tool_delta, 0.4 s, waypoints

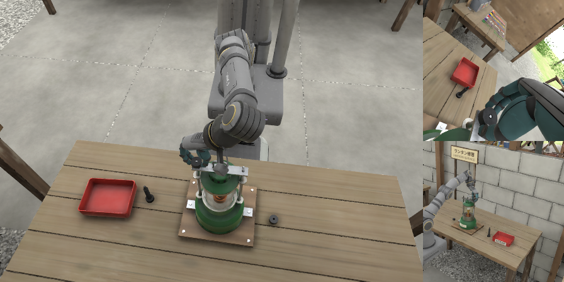R -50 577 370, 0 100 -1, -90 0 44, 23, tips 10 20 104, 19 55 106, 4 55 104. Base. Camera 868, -2 80 60, 100 2 0

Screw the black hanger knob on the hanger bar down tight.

R500498499500499413511t501496500i499506500m500508500 B500500500
